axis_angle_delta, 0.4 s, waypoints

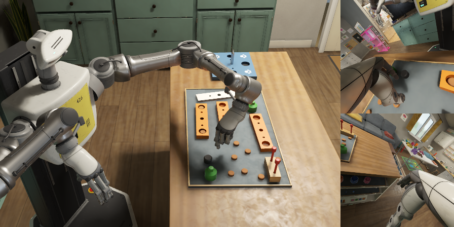R 378 -219 196, 0 0 -100, 98 -21 0, 104, tips 9 -10 133, 25 112 135, 7 113 135, -11 113 131. L 627 253 79, -2 -3 -100, 23 97 -3, 27, tips 14 -21 135, 16 -81 136, 6 -47 80, -11 -43 71. Base. Camera 919 -731 1052, -36 68 -63, 89 45 -2

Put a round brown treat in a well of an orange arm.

right position: 0.0 -0.1 0.0; rotation: 0.71 0.69 0.15 0.1; thumb: 0.0 0.0 0.0; index: 0.0 0.0 0.0; ring: 0.0 0.0 0.0
left position: 6.1 -7.4 -2.1; rotation: -0.02 -0.13 0.99 7.0; gripper: 2.7; thumb: 0.0 0.0 0.0; index: 0.0 0.0 0.0; middle: 0.0 0.0 0.0; ring: 0.0 -0.1 -0.1
base: 0.0 0.0 0.0
